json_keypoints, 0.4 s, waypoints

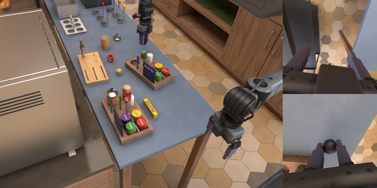R 177 -534 59, 0 0 -100, -84 -54 0, 33. L 254 298 179, 0 0 -100, 0 -100 0, 94. Base. Camera 698 591 851, -30 -64 -71, -92 38 5
{"right": {"points": [176.1, -533.1, 179.5, 198.9, -519.4, 59.5, 154.4, -547.7, 59.4]}, "left": {"points": [254.4, 298.0, 298.7, 254.4, 240.9, 178.7, 254.4, 354.9, 178.7]}, "base": [0.0, 0.0, 0.000]}

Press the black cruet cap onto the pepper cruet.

{"right": {"points": [212.8, -443.1, 231.4, 222.0, -437.8, 111.4, 204.6, -448.8, 111.4]}, "left": {"points": [254.7, 298.1, 299.4, 254.6, 241.1, 179.4, 254.7, 355.1, 179.4]}, "base": [0.0, 0.1, 0.000]}
